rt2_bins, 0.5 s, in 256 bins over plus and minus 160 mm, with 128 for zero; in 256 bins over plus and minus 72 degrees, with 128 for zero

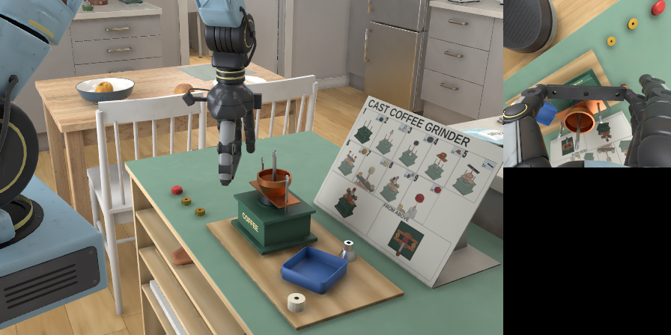R 633 234 963, 0 0 -100, 72 70 0, 133, tips 0 -81 176, 30 96 176, 0 75 179, -30 94 176. Camera -69 -703 1445, 58 72 -39, 78 -63 0

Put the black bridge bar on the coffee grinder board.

0 113 148 46 128 128 110 57 128 128 128 128 127 129 128 128 128 128 128 128
